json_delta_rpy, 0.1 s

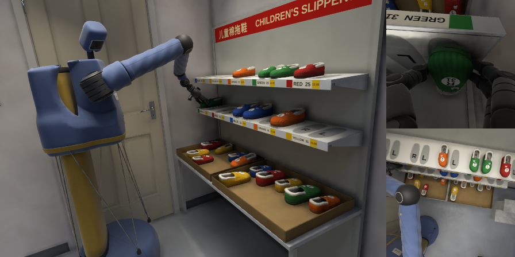R 859 315 412, 66 8 -75, -13 99 0, 79, tips 0 -51 176, 15 50 178, -15 51 178. Base. Camera 171 -1548 729, 27 93 -26, 95 -31 -9

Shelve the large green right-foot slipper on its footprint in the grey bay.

{"arm": {"grip": 0.42, "thumb": {"thumb_x": 0.0, "thumb_y": -2.3, "thumb_z": 0.6}, "index": {"index_x": 0.0, "index_y": 1.4, "index_z": 0.1}, "middle": {"middle_x": 0.0, "middle_y": 1.9, "middle_z": -0.3}}}
